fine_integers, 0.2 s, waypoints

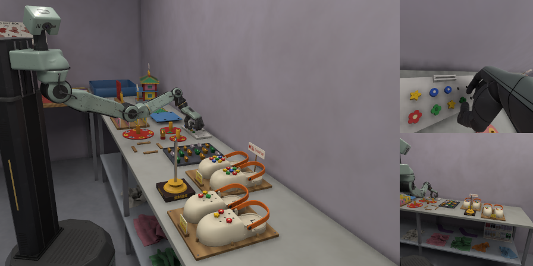R 697 496 30, 0 1 -100, 96 -27 0, 13, tips 22 34 129, 24 79 131, 8 52 90, -13 49 79. Base. Camera 872 -1384 667, -7 94 -33, 100 8 4
69695,49556,3040,-24980,-18982,-69,1276,2231,3405,12903,2355,7941,13072,814,5243,8975,-1325,4873,7935,0,0,0

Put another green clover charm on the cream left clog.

69698,49550,2161,-24965,-19139,-9,1297,2236,3384,12905,2357,7945,13067,815,5244,8987,-1322,4873,7945,0,0,5
